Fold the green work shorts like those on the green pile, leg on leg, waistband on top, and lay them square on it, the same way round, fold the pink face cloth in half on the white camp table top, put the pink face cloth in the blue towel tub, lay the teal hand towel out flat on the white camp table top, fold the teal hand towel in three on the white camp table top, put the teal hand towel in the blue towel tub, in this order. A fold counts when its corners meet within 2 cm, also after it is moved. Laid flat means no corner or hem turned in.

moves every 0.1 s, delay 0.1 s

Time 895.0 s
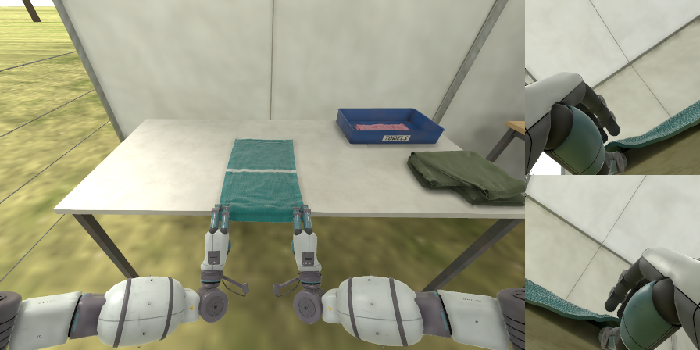C540 R525635365500500600500400500021t522538652i530580654m506580654e620608278 L465635366501500600500600500023t522462653i530419654m506419654e369607277 E500539

Li500503500m500502500
Rt500505499i500497499m500498499 Lt500496499i500502500m500501500
Rt500499501i500499500m500499500 Lt501489497i500507498m500504499
Rt500501500 Lt500500501i500500501m500501500
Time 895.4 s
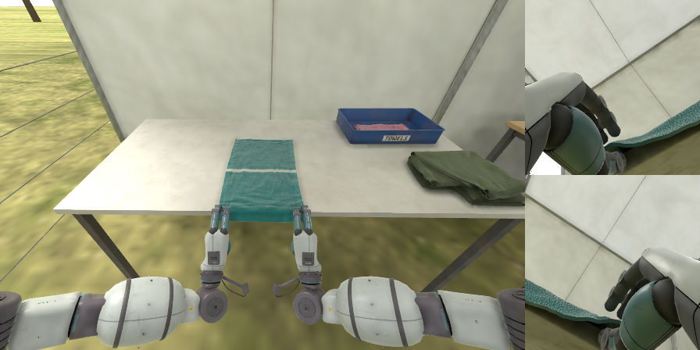C540 R525635364501500600500400500024t522536653i530581654m506579654e620608278 L465635366501500600500600500021t521462653i530421654m506421654e369607277 E500539

Rt500506499i500497500m500498500 Lt500501500i500500501
Rt500500501i500501500m500500501 Lt500498500i500503500m500502500
Rt500501500i500499500m500499500 Lt500504501i500499500m500499501
Rt500505499i500497499m500497499 Lt500503501i500499500m500499500
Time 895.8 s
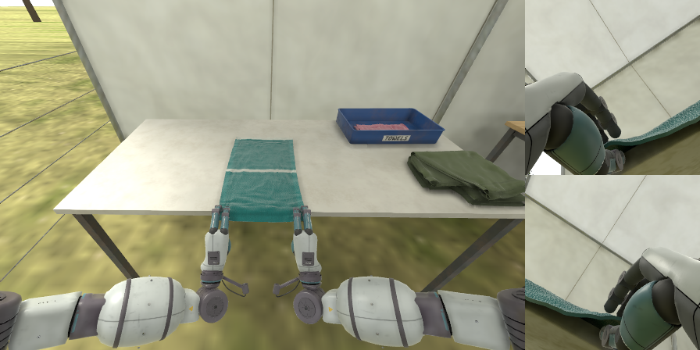C540 R525635364500500600500400500017t522540652i530578654m506578654e620608278 L465635366501500600500600500016t522459652i530423654m506422654e369607277 E500539

Rt500501500i500498500m500498499 Lt500501500i500501500m500501500
Rt500502500i499500500 Lt500500501i500500501
Rt500506499i500498500m500498500 Lt500498500i500501500m500501500
Rt500500501i500500501m500498501 Lt500493499i500504499m500502500
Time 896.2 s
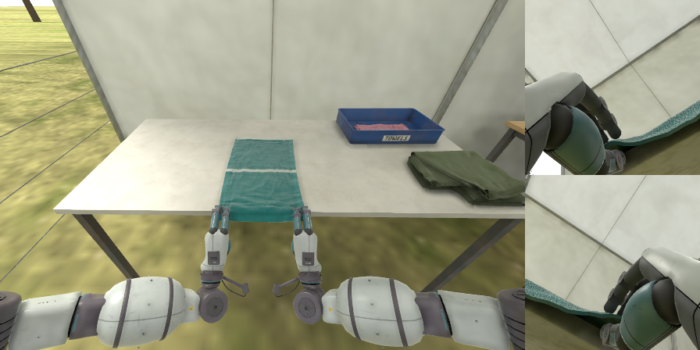C540 R525635364500500600500400500015t522541653i530577654m506576654e620608278 L465635366501500600500600500016t522460653i530424654m506423654e369607277 E500539

Rt500500501i500498501 Lt500498500i500503500
Rt500502500i500499500m500499500 Lt500495499i500504499
Rt500499500i500498500 Lt500502501i500499501
Rt500501500i500497500m500498500 Lt500500501i500501500m500503500
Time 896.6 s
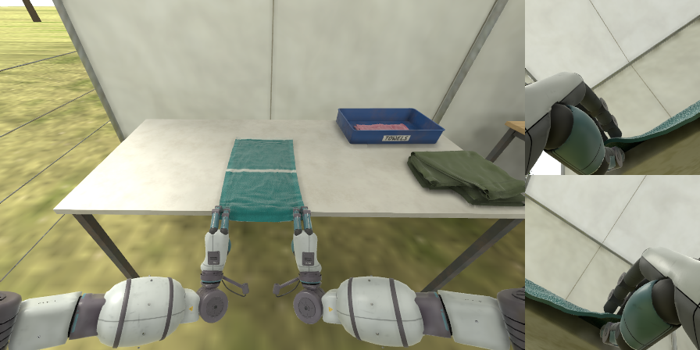C540 R525635364500500600500400500010t522544653i530575654m506574654e620608278 L465635366501500600500600500010t522456653i530427654m506425654e369607277 E500539

Rt500501500i500499500m500499500 L500501500t500498500i500502500m500501500
Rt500507498i500496498m500498499 Lt499500500i500501500
Rt500501500i500499500m500499500 Lt500498499
Rt500504499i500497500m500498500 Lt500499500i500500501m500501500
